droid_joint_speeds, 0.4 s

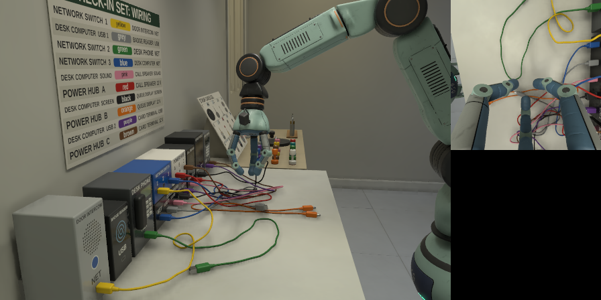R joints 5 9 96 19 65 21, 460 34 132, 0 29 -96, 82 -55 -16, 29, tips 0 -22 146, 20 11 147, -20 11 147. Torso joints 115. Base. Camera 354 903 381, 18 -96 -22, -98 -19 -1

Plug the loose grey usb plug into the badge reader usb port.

[0.07, 0.70, -0.86, -0.30, 1.04, -0.30, 0.79, 0.000, 0.000, 0.000, 0.000, 0.000, 0.000, 0.000, 0.000, 0.000, 0.000, 0.000, 0.000, 0.000]
